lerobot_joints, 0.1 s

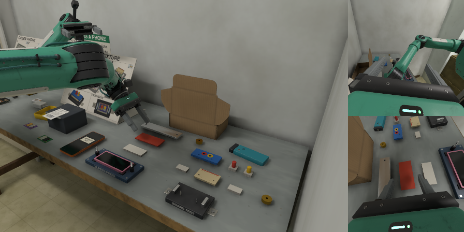R joints 89 2 -115 68 -113 97 136, 697 -78 68, 28 -63 -72, -92 -40 0, 65. L joints 46 31 -12 96 118 -80 134, 605 175 380, -1 -100 -8, -100 1 -2, 110. Torso joints 620. Camera 317 -842 517, 52 73 -44, 82 -57 1
{"right_j1.pos": 89.2, "right_j2.pos": 2.1, "right_j3.pos": -115.0, "right_j4.pos": 68.3, "right_j5.pos": -113.0, "right_j6.pos": 97.3, "right_j7.pos": 135.7, "right_grip.pos": 59, "left_j1.pos": 46.3, "left_j2.pos": 31.3, "left_j3.pos": -11.9, "left_j4.pos": 95.6, "left_j5.pos": 117.8, "left_j6.pos": -80.5, "left_j7.pos": 134.3, "left_grip.pos": 100, "t1.pos": 619.6}

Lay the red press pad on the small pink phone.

{"right_j1.pos": 87.4, "right_j2.pos": 3.1, "right_j3.pos": -116.3, "right_j4.pos": 66.7, "right_j5.pos": -114.6, "right_j6.pos": 94.9, "right_j7.pos": 135.0, "right_grip.pos": 59, "left_j1.pos": 46.3, "left_j2.pos": 31.3, "left_j3.pos": -12.0, "left_j4.pos": 95.5, "left_j5.pos": 117.8, "left_j6.pos": -80.5, "left_j7.pos": 134.3, "left_grip.pos": 100, "t1.pos": 619.6}
